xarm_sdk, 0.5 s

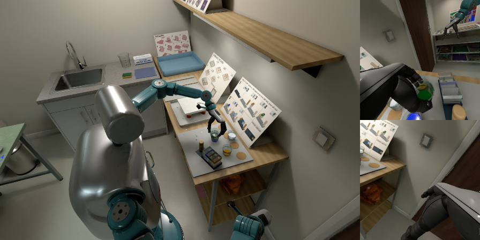R 495 -292 1027, 0 28 -96, 100 2 0, 71, tips 15 -12 123, 16 105 124, 6 43 74. L 537 189 1046, -30 -31 -90, -70 71 -1, 48, tips 15 -14 125, 21 -78 125, 4 -78 125. Base. Camera 183 -503 1832, 16 73 -66, 96 -26 -6
right.set_servo_cartesian([494.5, -292.3, 1026.5, 179.9, -16.0, 91.4])
right.set_gripper_position(631)
right.move_thumb(15.4, -11.9, 123.1)
right.move_index(15.8, 105.3, 123.8)
right.move_middle(5.9, 43.3, 74.2)
left.set_servo_cartesian([537.2, 188.7, 1046.3, -179.4, -25.3, -135.7])
left.set_gripper_position(428)
left.move_thumb(14.9, -14.2, 124.5)
left.move_index(21.4, -77.5, 125.5)
left.move_middle(3.9, -77.6, 125.2)
base.move(0.0, 0.0, 0.0)

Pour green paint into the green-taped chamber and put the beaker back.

right.set_servo_cartesian([494.6, -292.5, 1026.6, 179.9, -16.0, 91.4])
right.set_gripper_position(626)
right.move_thumb(15.2, -11.9, 123.3)
right.move_index(15.5, 104.7, 124.0)
right.move_middle(5.9, 43.3, 74.1)
left.set_servo_cartesian([525.0, 309.4, 1030.1, -179.7, -30.8, -124.9])
left.set_gripper_position(295)
left.move_thumb(15.4, -32.1, 121.6)
left.move_index(20.9, -67.1, 124.1)
left.move_middle(4.7, -70.9, 124.3)
base.move(0.1, 0.1, 0.0)
